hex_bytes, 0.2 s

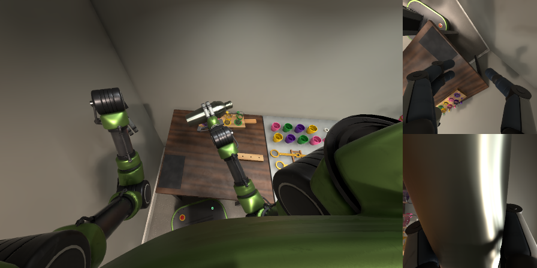R 23 593 500, -32 0 95, -18 -98 -6, 41, tips 0 -39 144, 12 18 144, -12 19 145. L -326 563 365, 0 100 0, -66 0 75, 56, tips 0 37 146, 12 -35 146, -12 -35 146. Base. Head -15 60. Camera 885, 0 87 50, 100 0 0

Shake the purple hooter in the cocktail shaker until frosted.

6CB7C98837FC7AA924CBD8008267FA8007EF7FC8007E37F17FC7FF8008008008008E7800800800800800800800800800800800800800800
